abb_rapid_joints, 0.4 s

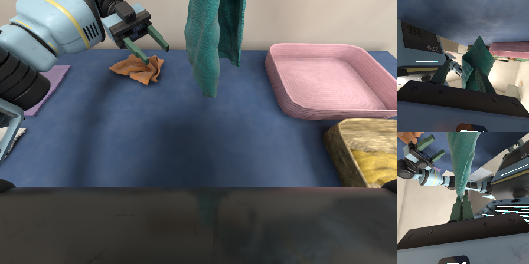R joints 144 16 -62 54 -41 102 112, 514 -33 413, -36 72 -60, -78 -58 -22, 3. L joints 122 21 -80 43 152 -111 83, 570 116 172, -62 -70 -35, 73 -68 6, 59. Torso joints 294. Base. Head 0 61. Camera 214 0 376, 48 0 -88, 0 -100 0
T_ROB_R: MoveAbsJ [143.6,16.3,-61.9,54.0,-41.1,102.0,112.5], vmax, fine, tool0;
T_ROB_R: g_MoveTo 2.7;
T_ROB_L: MoveAbsJ [122.3,21.4,-80.5,43.3,152.2,-110.6,83.5], vmax, fine, tool0;
T_ROB_L: g_MoveTo 58.8;
Set_torso [294.0];
Set_base [0.0,0.0,0.0];
Set_head [0.1,61.1];

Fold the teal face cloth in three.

T_ROB_R: MoveAbsJ [144.1,14.5,-61.9,50.9,-40.8,104.7,110.2], vmax, fine, tool0;
T_ROB_R: g_MoveTo 0.0;
T_ROB_L: MoveAbsJ [118.6,17.5,-73.4,40.0,151.1,-111.0,89.8], vmax, fine, tool0;
Set_base [-0.1,-0.1,0.0];
